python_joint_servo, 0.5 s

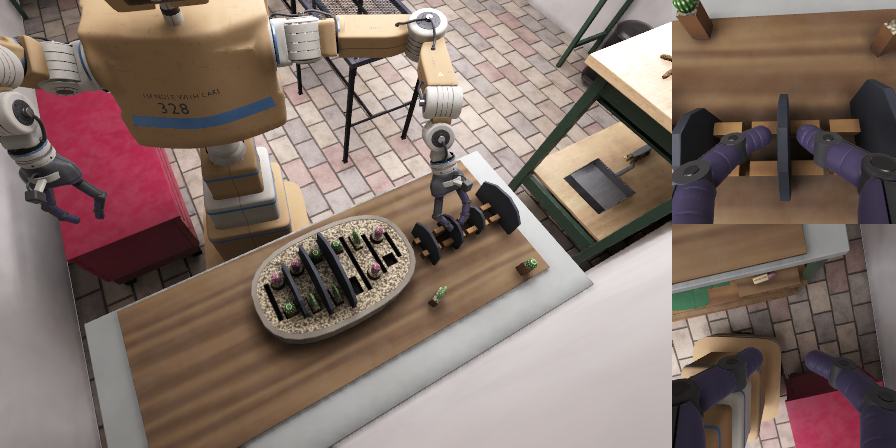R joints 150 35 -118 123 -70 29 -96, 367 -247 223, 24 0 -97, 0 -100 0, 31, tips 0 -24 146, 0 24 147. L joints 123 80 -127 97 -48 -18 -154, 486 580 85, 63 20 -75, 27 -96 -3, 18, tips 0 18 146, 0 -17 147. Torso joints 457. Base. Camera 820 168 872, -44 12 -89, 22 98 3
right.servo_j([2.616, 0.603, -2.059, 2.139, -1.221, 0.505, -1.672])
right.gripper.move(0.031)
right.move_thumb(0.000, -0.024, 0.146)
right.move_index(0.000, 0.024, 0.147)
left.servo_j([2.147, 1.402, -2.214, 1.699, -0.834, -0.311, -2.680])
left.gripper.move(0.018)
left.move_thumb(0.000, 0.018, 0.146)
left.move_index(0.000, -0.017, 0.147)
torso.move(0.457)
base.move(0.000, 0.000, 0.000)

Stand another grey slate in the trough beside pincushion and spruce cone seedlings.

right.move_thumb(0.000, -0.023, 0.146)
left.servo_j([2.148, 1.406, -2.213, 1.700, -0.833, -0.309, -2.683])
left.gripper.move(0.006)
left.move_thumb(0.000, 0.012, 0.146)
left.move_index(0.000, -0.010, 0.147)
